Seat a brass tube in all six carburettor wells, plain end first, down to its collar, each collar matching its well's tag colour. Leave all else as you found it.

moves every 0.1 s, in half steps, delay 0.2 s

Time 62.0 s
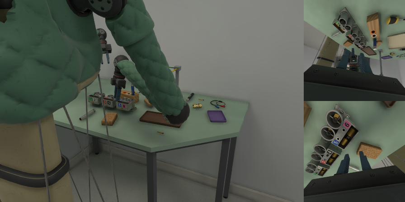C523 R448640572478597493534501406030e524613467 L419602641520575438595500531030e312556592

R581506426497532514500e542498391
R580504428499532513500e541492392
R584504426500534514500e536488385
R577504428500532514500e528484388
R579504427501532513500
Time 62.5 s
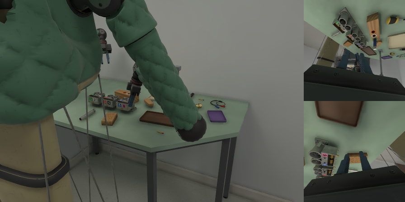C523 R466641556466594497508500400030e533613442 L419602641520575438595500531030e312556592

R579504427501534513500
R577504428501532513500
R578506429503532512500
R578506429506532513500
R577510428506534513500
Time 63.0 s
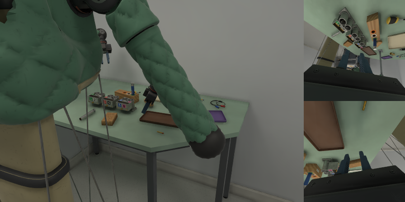C523 R488642536455589511476500403030e540605403 L419602641520575438595500531030e312556592

R574516430506534513500
R555530449505532511500
R537546465505528511500
R517548482504518507500
R508544490502510503500
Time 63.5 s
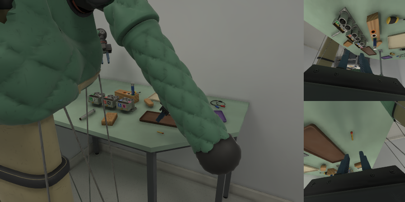C523 R506648520451582529449500414030e536596377 L419602641520576438595500531030e312556592

R503524498
hold
hold
R498498497
hold
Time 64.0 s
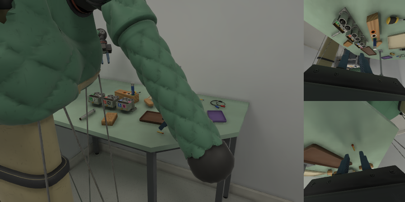C523 R508655519451581533443500418030e533597374 L419602641520575438595500531030e313556592

hold
hold
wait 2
R497498499
hold
R498498501
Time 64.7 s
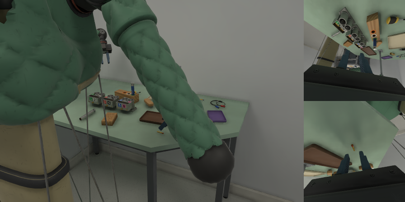C523 R508655518451581533444500417030e533597374 L419602641520575438595500531030e313556592

hold
hold
hold
R499512498502500499494
R497526499
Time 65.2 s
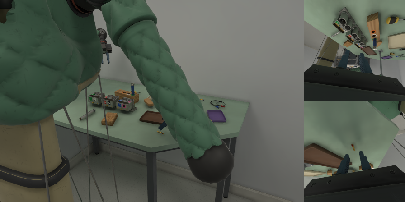C523 R508656519451581533444500417030e533598375 L419602641520575438595500531030e312556592

R497532499499500498493
R500528500499500498496
R499522498500500500500
R499514498
hold
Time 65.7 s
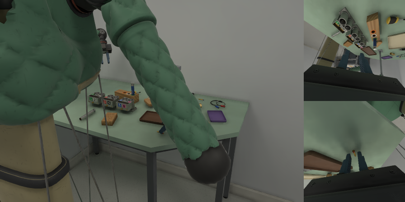C523 R508663519452581533444500417020e531600376 L419602641520575438595500531030e313556592

hold
R499498498500500500493
hold
R499498498500500500495
hold
